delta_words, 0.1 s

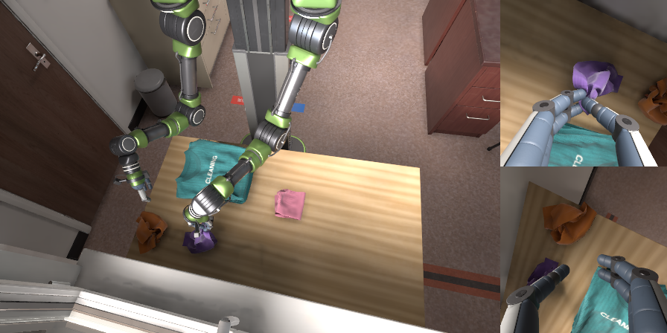R -542 1040 421, -4 98 -17, -31 15 94, 40, tips 0 -29 146, 12 28 147, -12 28 147. L -304 1066 283, -2 99 -11, -100 -3 -6, 0, tips 0 5 145, 12 -5 147, -12 -7 147. Base. Camera 2022, -10 89 44, 99 11 0

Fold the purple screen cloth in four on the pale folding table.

R right 0 close 1t500500500i500500500m500501500 L right 8 up 34 near 2 tipnear 3 ccw 4 tipleft 1t500483491i500515493m500514494 B500500500
